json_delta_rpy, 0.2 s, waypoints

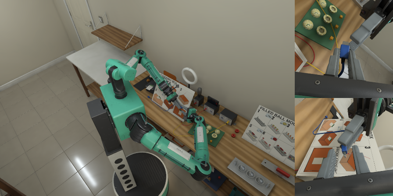R 487 -39 1056, -8 97 -22, 34 23 91, 32. L 480 3 1053, 24 -76 -61, -72 -56 41, 16. Base. Camera -69 -954 2247, 21 69 -69, 91 -40 -12

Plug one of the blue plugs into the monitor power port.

{"right": {"position": {"x": 4.4, "y": -75.8, "z": 10.8}, "rotation": {"roll": -0.1, "pitch": 0.5, "yaw": 0.0}, "grip": 0.35}, "left": {"position": {"x": -16.7, "y": 22.8, "z": 20.8}, "rotation": {"roll": -8.9, "pitch": -7.2, "yaw": -4.3}, "grip": 0.00}, "base": {"forward": 0.2, "left": 0.0, "turn_left": 0.0}}
